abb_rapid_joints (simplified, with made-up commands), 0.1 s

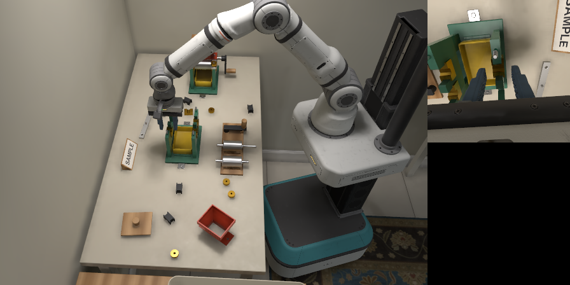R joints 11 37 93 -1 51 -81, 627 -122 122, 0 0 -100, 95 -32 0, 38. Torso joints 482. Base. Camera 711 798 1142, -16 -61 -77, -96 26 -1
MoveAbsJ [10.8,36.9,92.6,-0.8,50.7,-81.4], v10, fine, tool0;
g_MoveTo 38.3;
Set_torso [482.4];
Set_base [0.0,0.0,0.0];

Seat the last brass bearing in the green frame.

MoveAbsJ [11.5,34.4,91.3,-0.6,55.0,-77.3], v200, fine, tool0;
